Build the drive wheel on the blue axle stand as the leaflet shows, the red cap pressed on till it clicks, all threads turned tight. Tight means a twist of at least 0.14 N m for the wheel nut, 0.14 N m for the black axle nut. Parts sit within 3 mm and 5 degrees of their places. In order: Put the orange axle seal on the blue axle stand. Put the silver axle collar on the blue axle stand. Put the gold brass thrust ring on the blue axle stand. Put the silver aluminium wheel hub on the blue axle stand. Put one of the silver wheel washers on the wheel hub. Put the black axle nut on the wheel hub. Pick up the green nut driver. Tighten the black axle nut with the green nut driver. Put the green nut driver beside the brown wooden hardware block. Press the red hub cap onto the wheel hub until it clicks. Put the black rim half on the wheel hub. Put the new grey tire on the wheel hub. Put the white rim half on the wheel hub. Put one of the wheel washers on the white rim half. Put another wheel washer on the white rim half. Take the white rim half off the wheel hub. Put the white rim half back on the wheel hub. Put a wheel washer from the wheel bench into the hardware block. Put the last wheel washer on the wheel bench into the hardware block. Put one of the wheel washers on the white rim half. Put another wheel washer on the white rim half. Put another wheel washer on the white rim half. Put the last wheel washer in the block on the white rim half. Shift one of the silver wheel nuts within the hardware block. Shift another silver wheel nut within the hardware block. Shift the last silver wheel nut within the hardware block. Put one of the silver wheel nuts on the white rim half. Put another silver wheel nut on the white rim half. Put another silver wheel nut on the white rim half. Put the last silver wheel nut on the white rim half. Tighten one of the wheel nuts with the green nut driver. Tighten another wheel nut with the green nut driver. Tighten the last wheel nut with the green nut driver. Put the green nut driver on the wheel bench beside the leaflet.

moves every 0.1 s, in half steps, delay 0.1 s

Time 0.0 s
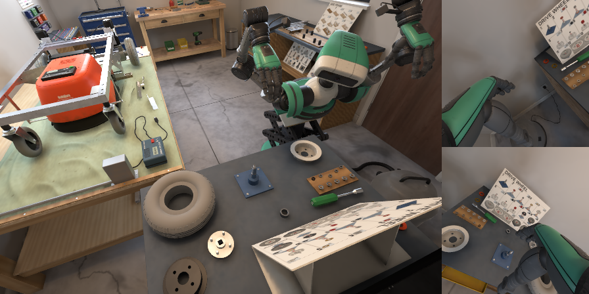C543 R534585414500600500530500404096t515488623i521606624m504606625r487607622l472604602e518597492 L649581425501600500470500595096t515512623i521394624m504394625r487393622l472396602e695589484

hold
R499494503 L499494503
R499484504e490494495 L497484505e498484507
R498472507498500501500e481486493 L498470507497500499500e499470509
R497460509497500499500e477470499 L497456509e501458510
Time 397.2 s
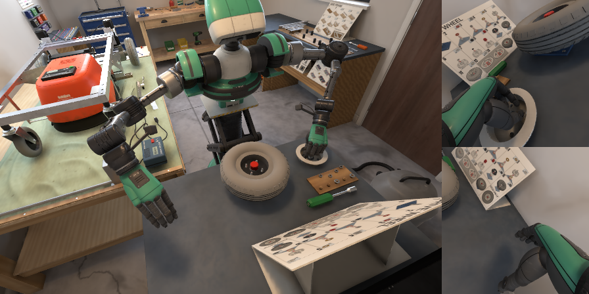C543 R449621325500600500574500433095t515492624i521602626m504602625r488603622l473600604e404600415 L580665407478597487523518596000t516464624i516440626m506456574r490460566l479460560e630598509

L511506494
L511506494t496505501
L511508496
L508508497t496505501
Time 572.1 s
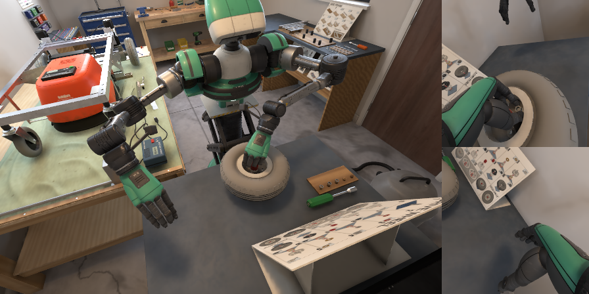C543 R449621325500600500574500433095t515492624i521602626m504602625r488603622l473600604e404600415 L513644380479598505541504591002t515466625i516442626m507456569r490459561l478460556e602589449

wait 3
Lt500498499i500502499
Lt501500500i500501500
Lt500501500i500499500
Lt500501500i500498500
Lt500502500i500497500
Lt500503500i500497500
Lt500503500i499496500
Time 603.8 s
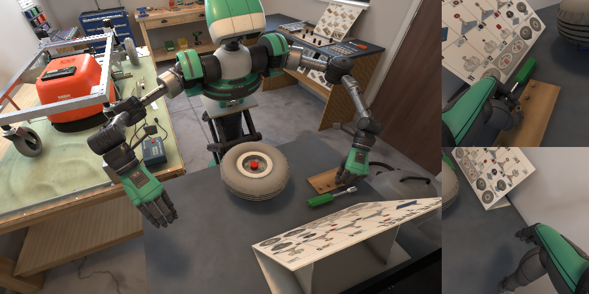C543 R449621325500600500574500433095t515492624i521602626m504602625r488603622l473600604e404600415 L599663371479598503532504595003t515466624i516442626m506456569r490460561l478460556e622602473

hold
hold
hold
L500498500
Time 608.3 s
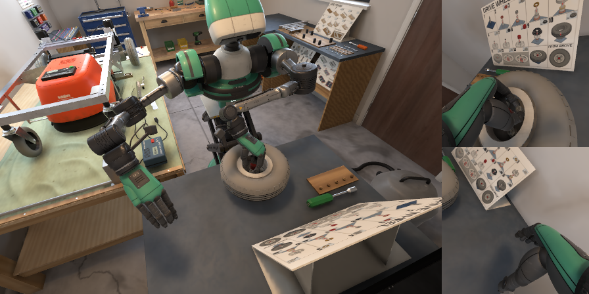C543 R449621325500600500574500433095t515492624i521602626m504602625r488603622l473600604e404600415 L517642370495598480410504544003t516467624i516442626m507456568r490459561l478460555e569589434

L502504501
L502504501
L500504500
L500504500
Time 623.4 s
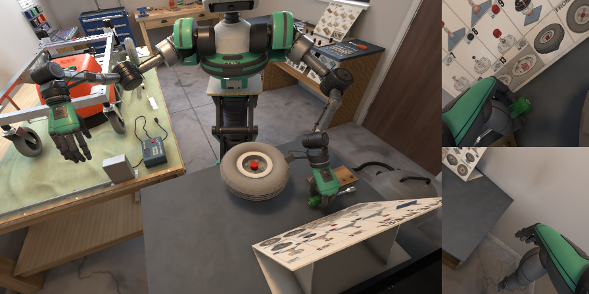C543 R387599366500600500539500408095t515492624i521602626m504602625r488603622l473600604e393586461 L573662349503600500471501596016t515476624i515434625m507456571r490460563l479461557e608601445

L516440506502500494500
L520432508502500496500
L530428510502500496500
L538428514502500494500
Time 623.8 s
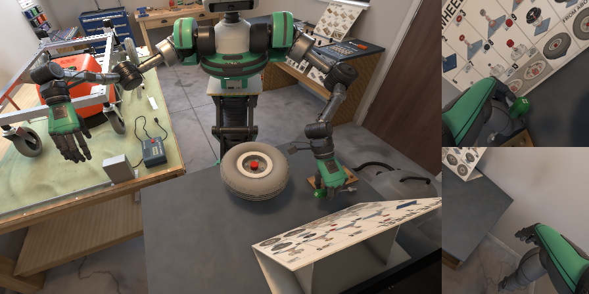C543 R387599367500600500539500408095t515492624i521602626m504602625r488603622l473600604e393586461 L575651350507600501471501596016t515476624i515434625m507456571r490460563l479461557e611596445

L546432515502500494500
L550440519504500496500
L556446521504500496500
L562452521502500494500
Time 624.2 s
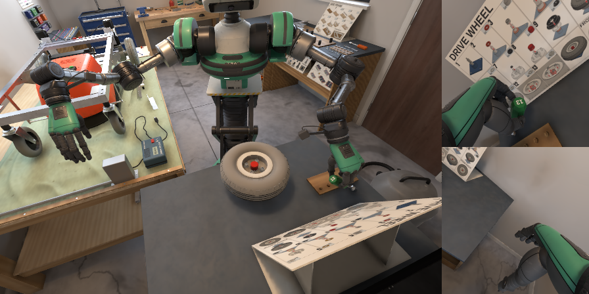C543 R387599367500600500539500408095t515492624i521602626m504602625r488603622l473600604e393586461 L585637353511599503471501596016t515476624i515434625m507456571r490460563l479461557e617590449

L562462521502500494500
L560472521502500496500
L552480519502500496500
L544484515502500494500
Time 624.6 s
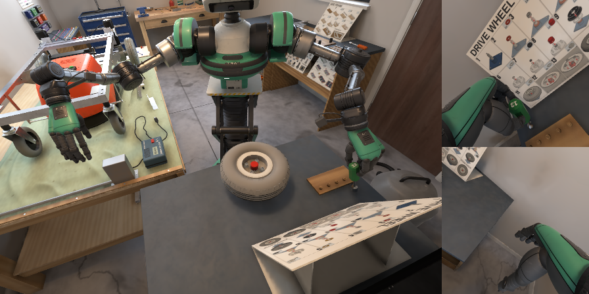C543 R387599367500600500539500408095t515492624i521602626m504602625r488603622l473600604e393586461 L598629357514599504471500596016t515476624i515434625m507456571r490460563l479461557e623585455

L526482510
L510478504
L500476500
L500476500500500502500
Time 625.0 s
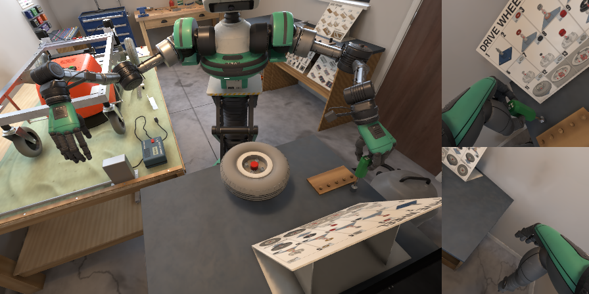C543 R387599367500600500539500408095t515492624i521602626m504602625r488603622l473600604e393586461 L604625359517598505471501596016t515476624i515434625m507456571r490460563l479461557e625583458

L500478500498500508500
L502478502494500514500
L504480502494500518500
L504482502494500518500
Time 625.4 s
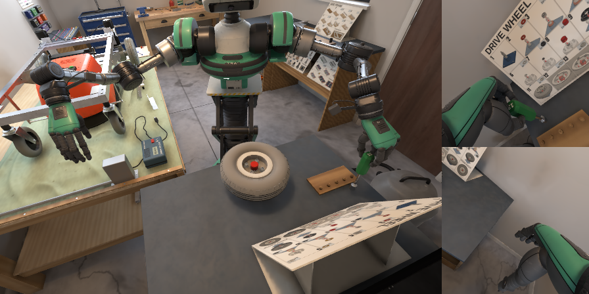C543 R387599366500600500539500408095t515492624i521602626m504602625r488603622l473600604e393586461 L604621359512599503471500596016t515476624i515434625m507456571r490460563l479461557e626582459

L502484500494500514500
L502488502496500510500
L500490500498500506500
hold
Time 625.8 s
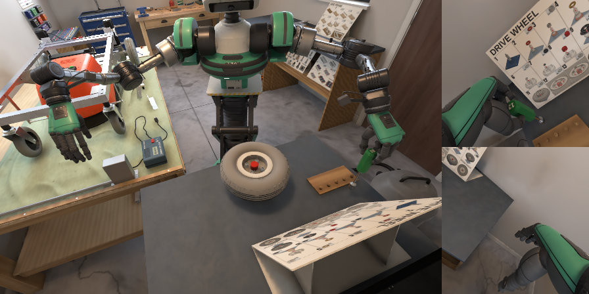C543 R387599367500600500539500408095t515492624i521602626m504602625r488603622l473600604e393586461 L604618359501600500471500596016t515476624i515434625m507456571r490460563l479461557e627580461

L500498500
hold
Lt500495500i501505499
Lt500491498i502510497m500500498r500499498l500500499
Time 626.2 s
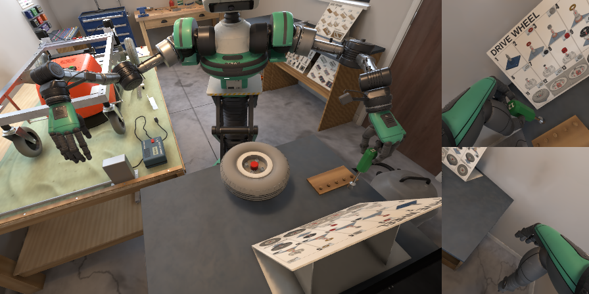C543 R387599367500600500539500408095t515492624i521602626m504602625r488603622l473600604e393586461 L604618359500600500471500596016t515476624i515434625m507456571r490460563l479461557e627580461

L496496502t500486497i502514496m500500497r500500497l500500498
L478486504500502500500t501485496i502514496r500500497l501499498e500490496
L456472507500504500500m500500497r500500497l501499498
L432456511500506500500m500500497l501499498
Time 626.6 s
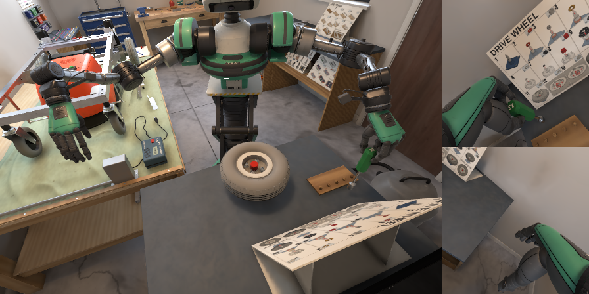C543 R387599366500600500539500408095t515492624i521602626m504602625r488603622l473600604e393586461 L602617359500600500472500596014t514475624i516435625m507456568r490460560l479460555e627580461

L414446515500506500500m500500497r500499497l500500498
L406440515500506500500
L404440515500508500500m500499498l500499498
L402442515500508500500
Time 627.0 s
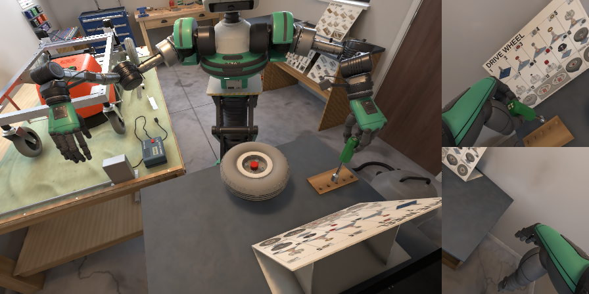C543 R387599367500600500539500408095t515492624i521602626m504602625r488603622l473600604e393586461 L586607362500600499475501597014t514474624i516435625m507456565r490459557l479460553e625579456

L402442515500508500500m500499498r499499499l500499499
L400448515500508500500
L396454517502508502500
L394464517502508502500e453492443
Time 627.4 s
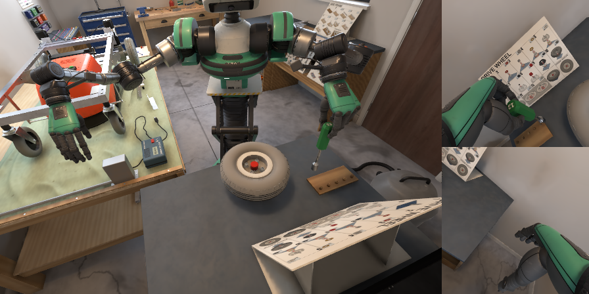C543 R387599367500600500539500408095t515492624i521602626m504602625r488603622l473600604e393586461 L566595366501600499481501598014t514474624i516435625m507455563r490458556l478458551e618580446

L392472517500508500500e449490445
L390484517500508500500e443494445
L388490517500508500500e437498447
L388496517502506500500e433498449
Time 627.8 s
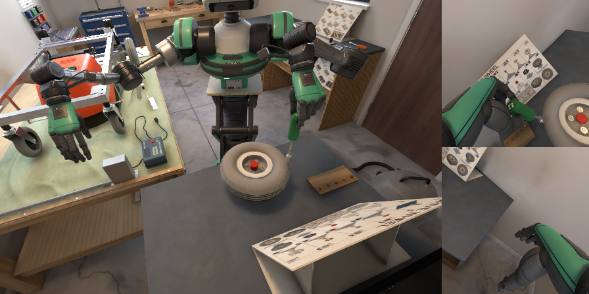C543 R387599366500600500539500408095t515492624i521602626m504602625r488603622l473600604e393586461 L544590371500600499486501599014t514474624i516435625m507455563r490458556l478458551e607578435

L390498517500506502500t503486497r500499499
L404510517500506502500
L424520513500506500500
L454532509
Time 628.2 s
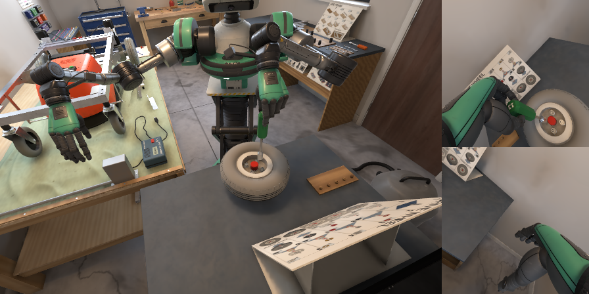C543 R387599366500600500539500408095t515492624i521602626m504602625r488603622l473600604e393586461 L522590375500600499491501600014t515474624i516435625m507455563r490457556l478458551e593578426

L480536504
L496524502
hold
L502498500
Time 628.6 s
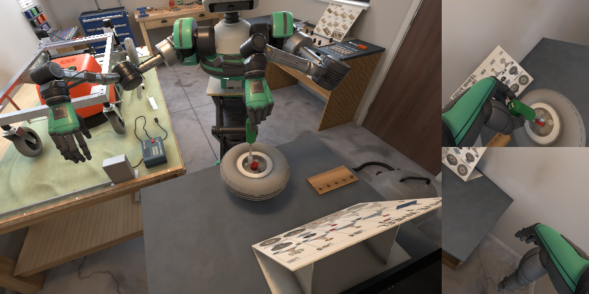C543 R387599366500600500539500408095t515492624i521602626m504602625r488603622l473600604e393586461 L516596377500600500492500600014t516474624i516435625m507455563r490457556l478458551e589581425

hold
L500498502
L496500508496502498500
L494500514492502496500
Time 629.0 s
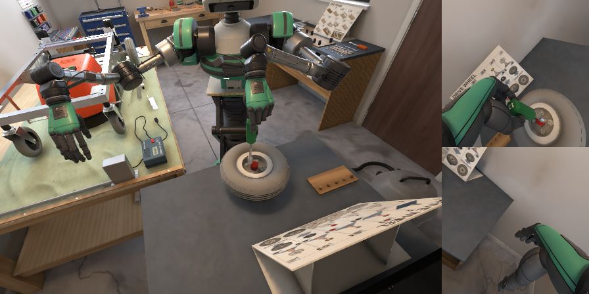C543 R387599367500600500539500408095t515492624i521602626m504602625r488603622l473600604e393586461 L516596377500600500492500600014t516474624i516435625m507455563r490457556l478458551e589581425

L492500516490502494500
L492498516490502494500
hold
L498498504
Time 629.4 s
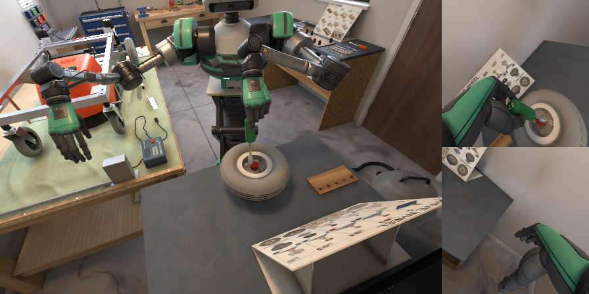C543 R387599367500600500539500408095t515492624i521602626m504602625r488603622l473600604e393586461 L515597379503600493494507600014t516474624i516435625m507455563r490457556l478458551e589581425

L500500500500500500500
hold
L498498502
L492498508500504500500
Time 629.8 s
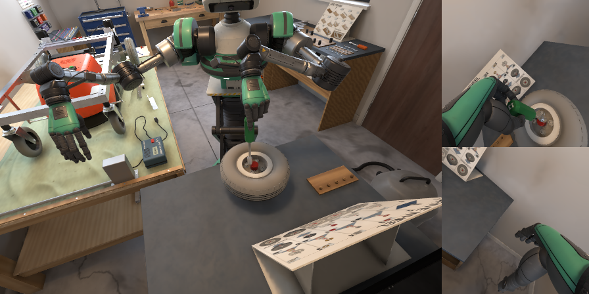C543 R387599366500600500539500408095t515492624i521602626m504602625r488603622l473600604e393586461 L515597379504600492494508600014t516474624i516435625m507455563r490457556l478458551e589581425

L488500512500508500500
L488506512500508500500
L492512508
L496516504500502500500
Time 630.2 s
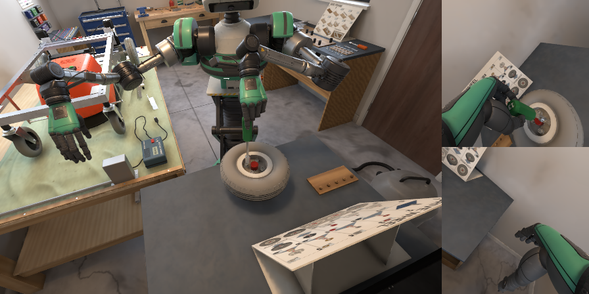C543 R387599367500600500539500408095t515492624i521602626m504602625r488603622l473600604e393586461 L513597381503600492498508600014t516474624i516435625m507455563r490457556l478458551e589582425

L498518502
hold
L500504500
hold
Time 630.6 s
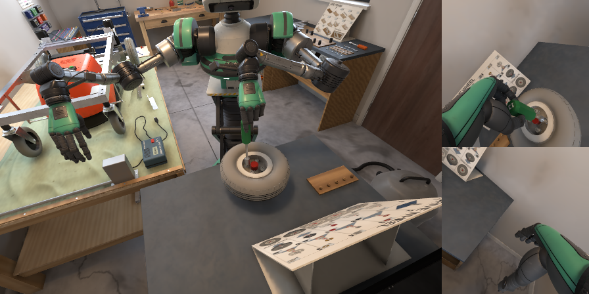C543 R387599366500600500539500408095t515492624i521602626m504602625r488603622l473600604e393586461 L512601382503600492499508600014t516474624i516435625m507455563r490457556l478458551e589584426

hold
L498502500500484500500e488492492
L498504500500472500500e478480486
L498504500500478500500
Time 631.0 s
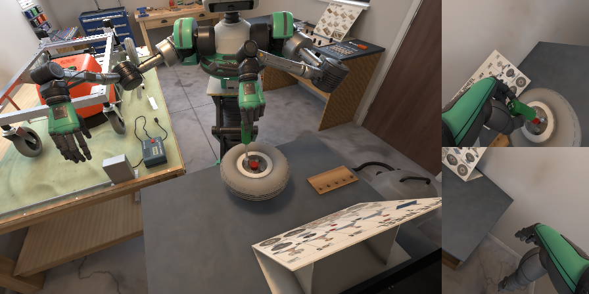C543 R387599367500600500539500408095t515492624i521602626m504602625r488603622l473600604e393586461 L512601382504600492495508600014t516474624i516435625m507455563r490457556l478458551e588583425

L498506500e496484496
L500506500500506500500
L504506502500516498500
L504506502500520498500
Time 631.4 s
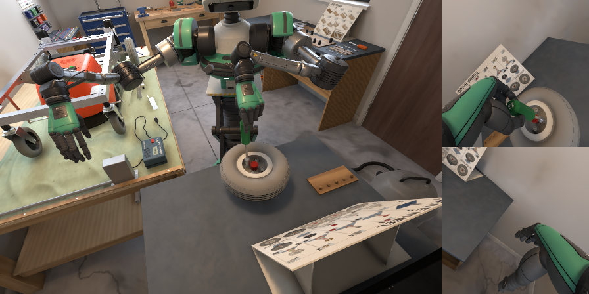C543 R387599367500600500539500408095t515492624i521602626m504602625r488603622l473600604e392586461 L511601382504600492487509599014t515474624i516435625m507455563r490457556l478458551e587580424

L502506500500520500500
L502508500500520500500
L502508502500520500500
L504506502500520500500
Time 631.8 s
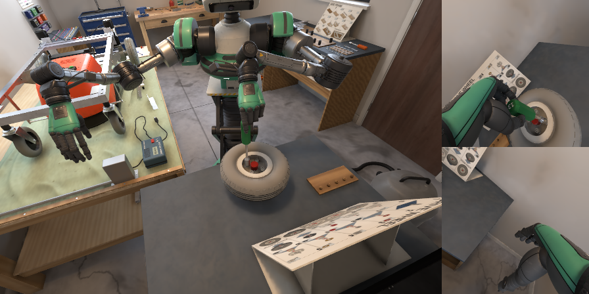C543 R387599367500600500539500408095t515492624i521602626m504602625r488603622l473600604e393586461 L512601382503600491501509600014t516474624i516435625m507455563r490457556l478458551e591580426

L502508500502520500500
L502510500502518500500
L502510500500516500500
L502510500500510500500
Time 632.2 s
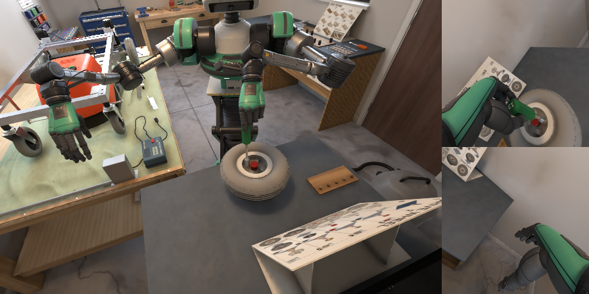C543 R387599367500600500539500408095t515492624i521602626m504602625r488603622l473600604e393586461 L512602382502600491514509599014t516474624i516435625m507455563r490457556l478458551e595581428

hold
L500510500
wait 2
L500504500t500486496
L500498500
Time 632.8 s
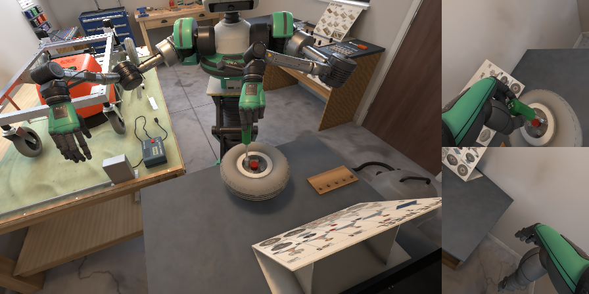C543 R387599367500600500539500408095t515492624i521602626m504602625r488603622l473600604e393586461 L512602382501600491518509598014t516474624i516435625m507455563r490457556l478458551e596581428

L500496500
L498494500
L498494500500490500500
L498496500500476500500
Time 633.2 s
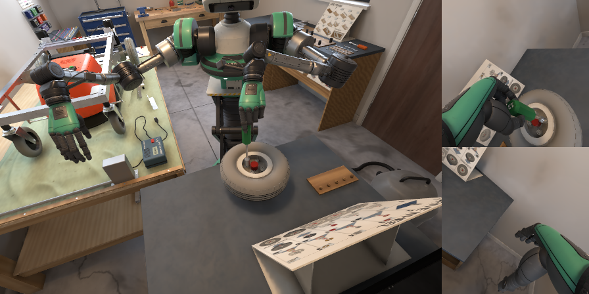C543 R387599366500600500539500408095t515492624i521602626m504602625r488603622l473600604e393586461 L512601382502600491518508598014t515474624i516435625m507455563r490457556l478458551e596581428

L496498500500468500500
L494498500500466500500e468490482
L496500500500468500500
L498500498500474498500
